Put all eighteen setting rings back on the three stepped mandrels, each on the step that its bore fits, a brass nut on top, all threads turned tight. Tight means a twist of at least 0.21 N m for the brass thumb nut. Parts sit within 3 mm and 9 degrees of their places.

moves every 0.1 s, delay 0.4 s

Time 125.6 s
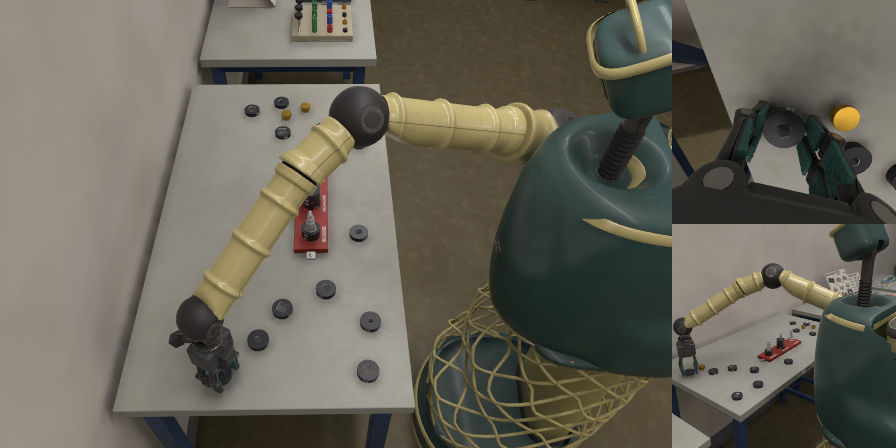C551 R441775380500600500545500589048e515662456

R518474547501494499500
R517474547501493499500e515472545
R517474548500493499500e516475548
R518476549500493499500e518476547
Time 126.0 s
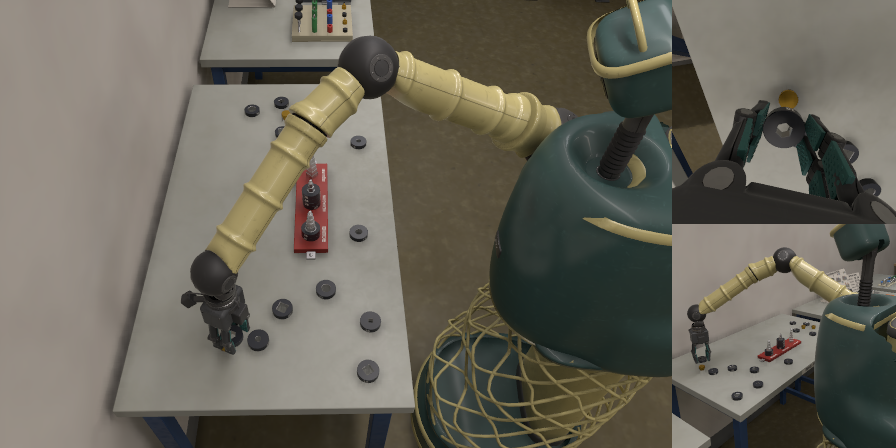C551 R448763399499600499538501592048e519646475

R518478550501493500500e519478546
R519483550501493500500e519482546
R519491552501493499500e519487546
R519497554500493499500e519491546
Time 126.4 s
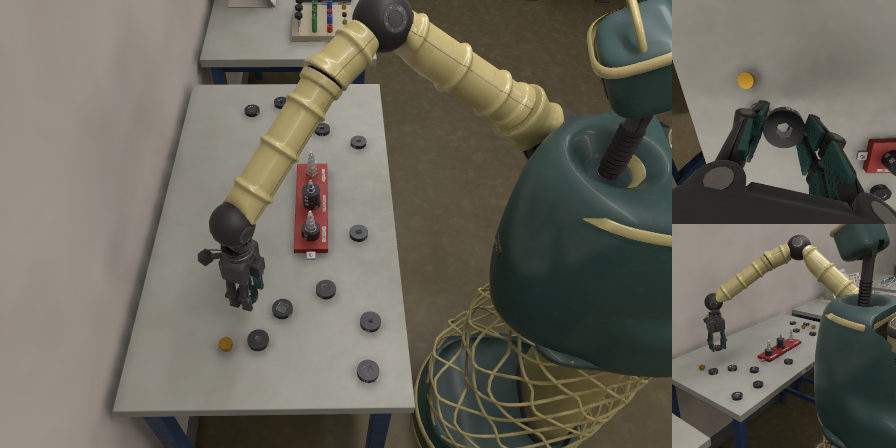C551 R456753419500600499529501596048e527634494

R519499554500493500500e520493546
R520499553501493500500e521495546
R520498553501493499500
R520499554501494499500
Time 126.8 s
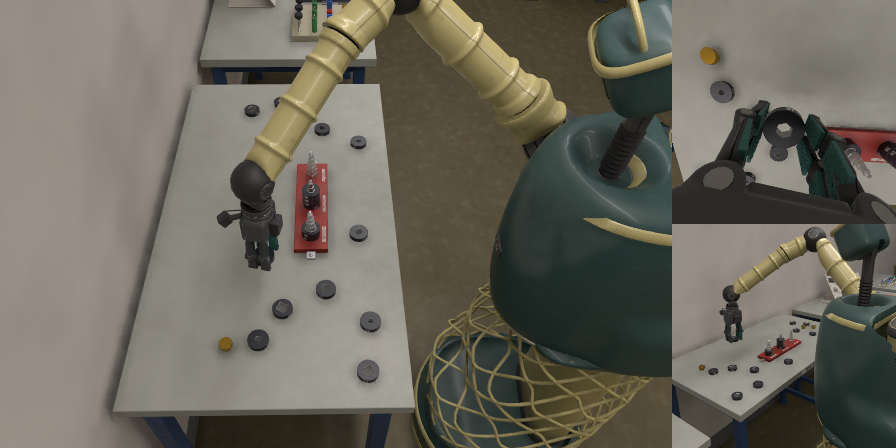C551 R464748441500600500518501598048e536628514

R519499554500494500500e525499544
R519500553501494500500e526502545
R519500554501494500500e528503544
R520500554501495499500e530504542
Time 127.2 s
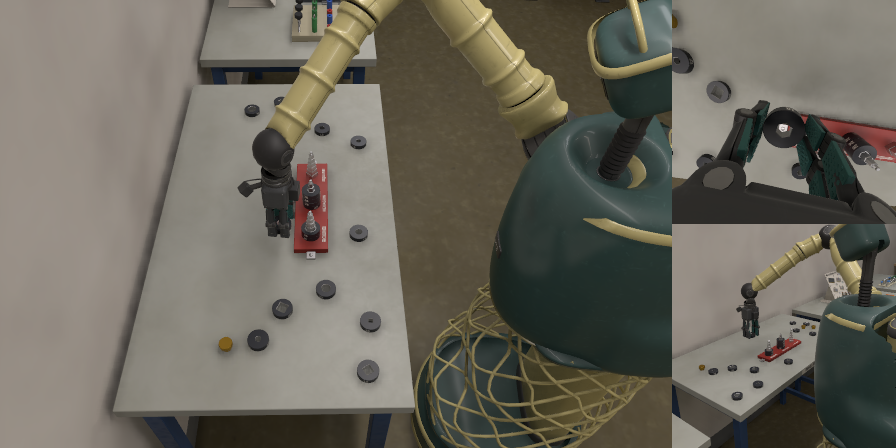C551 R473748464500600500509501600048e546625534

R520499553501497499500e532504541
R517503547501498500500e528506534
R512508535
R508509521
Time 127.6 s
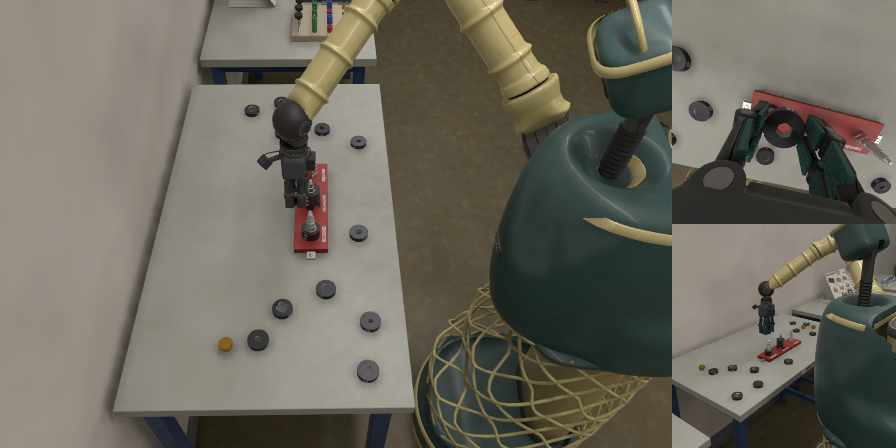C551 R481748487500600499500501600048e558627553

R503504509
hold
hold
hold
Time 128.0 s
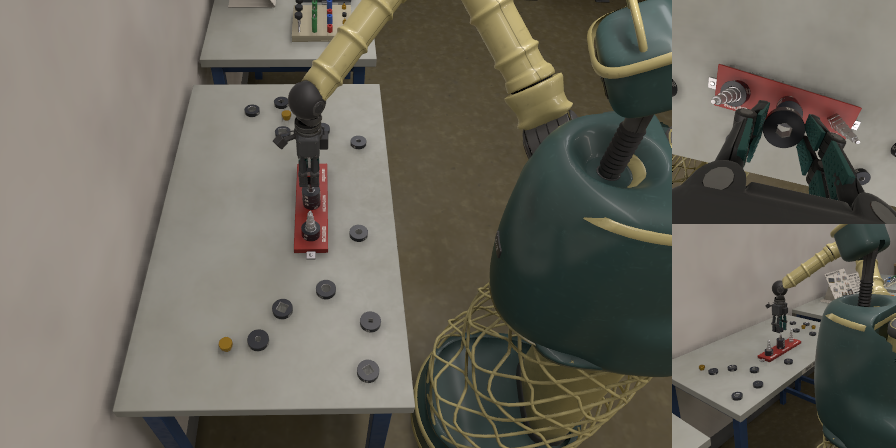C551 R487751503500600499498501600048e567629565

R499509499
R499518499
R499521499e488509500
R499518500e490509501
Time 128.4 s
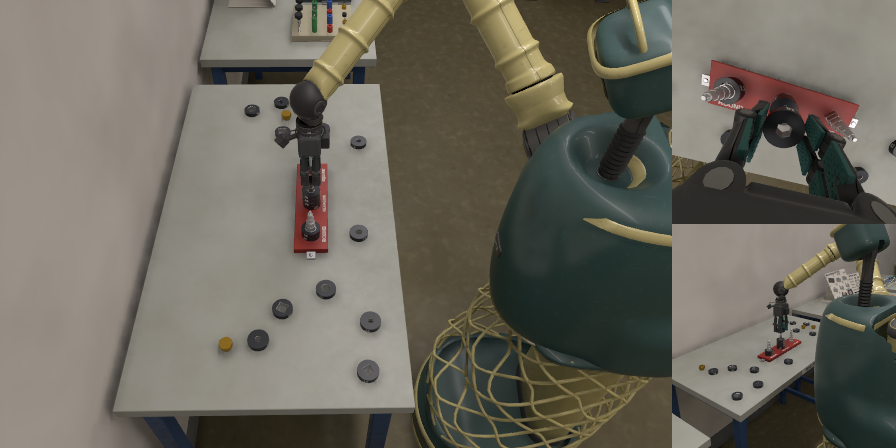C551 R487751503500600500498500600048e567629565

R500514500
R501510500
R500510500
R499510500
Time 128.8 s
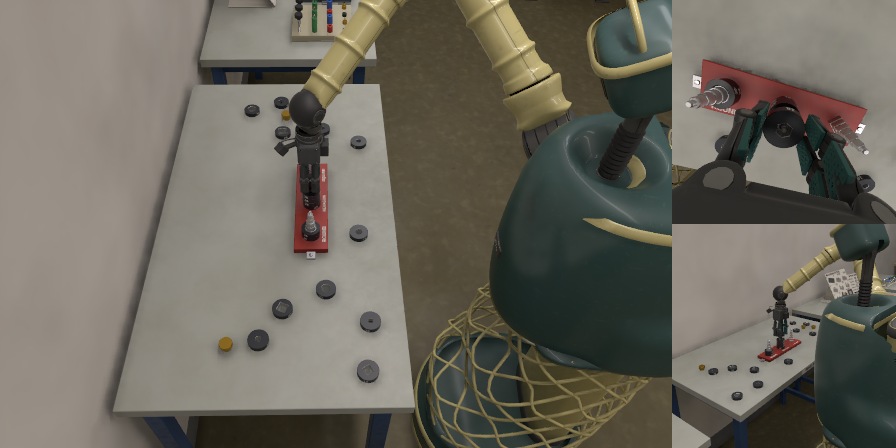C551 R487759503500600500498500600048e563632564

R500504500
hold
hold
R500502500500500500518
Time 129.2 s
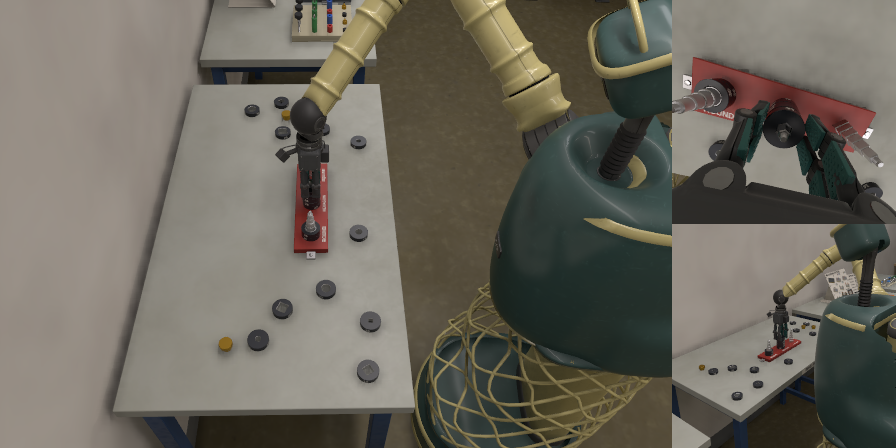C551 R487763503500600500498500600048e561633563

hold
hold
hold
R500492499
